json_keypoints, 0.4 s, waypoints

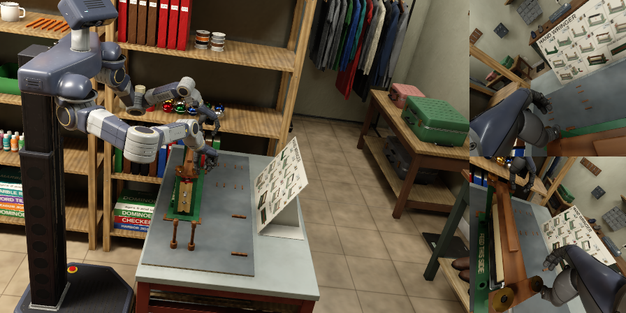R 504 -28 233, 0 0 -100, 71 71 0, 35, tips 9 24 123, 24 74 125, 7 74 125, -10 41 66, -22 39 59. L 503 309 234, 0 0 -100, -97 -26 0, 33, tips 22 -26 124, 23 -75 125, 7 -75 125, -10 -40 66, -21 -39 60. Base. Camera 513 -1579 1114, 6 89 -46, 99 1 14
{"right": {"points": [503.6, -28.3, 352.8, 484.6, -47.7, 232.7, 523.7, -8.7, 232.9], "thumb": [9.4, 24.1, 123.4], "index": [24.0, 74.3, 125.2], "middle": [6.7, 74.5, 125.3], "ring": [-10.0, 40.6, 66.1], "little": [-21.6, 39.3, 59.2]}, "left": {"points": [502.8, 309.0, 354.1, 476.8, 301.7, 234.1, 528.4, 315.7, 234.0], "thumb": [22.1, -26.1, 123.6], "index": [23.5, -74.5, 125.4], "middle": [6.7, -74.6, 125.4], "ring": [-9.6, -40.4, 65.6], "little": [-21.0, -39.1, 59.8]}, "base": [0.0, 0.0, 0.000]}

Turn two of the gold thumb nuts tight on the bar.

{"right": {"points": [484.6, -14.4, 352.0, 461.8, -37.5, 232.0, 507.7, 8.4, 232.0], "thumb": [16.4, 14.0, 124.4], "middle": [6.6, 74.6, 125.3], "ring": [-10.1, 40.6, 65.6], "little": [-21.1, 39.3, 59.0]}, "left": {"points": [493.7, 329.9, 353.5, 461.4, 320.9, 233.6, 525.1, 338.2, 233.3], "thumb": [14.3, -13.6, 124.7], "index": [23.5, -74.6, 125.4], "ring": [-9.6, -40.3, 65.7], "little": [-20.8, -39.2, 59.8]}, "base": [-0.3, -0.1, 0.001]}
